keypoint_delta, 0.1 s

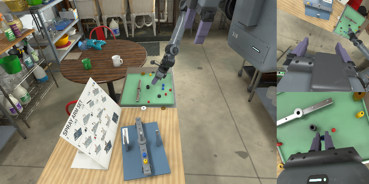R 50 790 1087, -48 87 13, 26 0 97, 17. L 163 233 586, -17 98 11, -13 -13 98, 94. Base. Camera 1687, -5 63 78, 100 8 0

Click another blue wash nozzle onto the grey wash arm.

R497460483505500517496500484 B500500500
